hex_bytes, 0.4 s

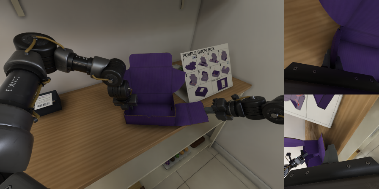R 308 459 465, -60 60 53, 67 74 -8, 0. L -67 476 509, 13 89 43, 99 -8 -12, 9. Base. Head 23 37. Camera 504, 0 61 80, 100 0 0

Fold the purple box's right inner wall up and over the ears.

81B6097D38627FA83DF737FA81B7FE8D080B865F07800800800800800
